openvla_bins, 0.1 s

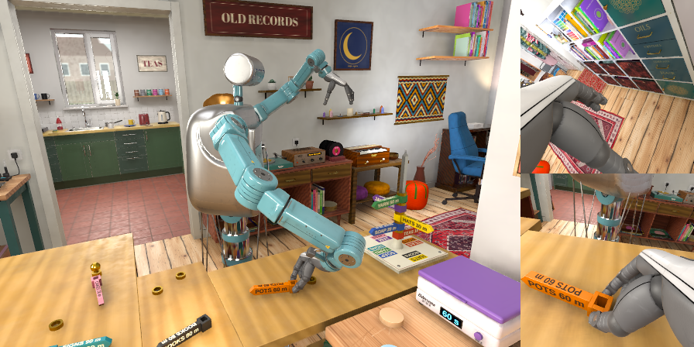R 98 318 878, -50 85 17, -11 -25 96, 11, tips 15 28 124, 15 64 125, 6 44 72. L 360 -329 1413, 3 96 26, -99 0 12, 96, tips 15 12 123, 21 -106 124, 4 -106 125. Base. Camera 559, -3 -96 -26

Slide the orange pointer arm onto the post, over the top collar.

128 127 128 128 128 128 0 128 128 128 128 128 128 128 128 128 128 128 128 128 128 128 255 128 128 128 128 128 128 128 128 128 128 128 128
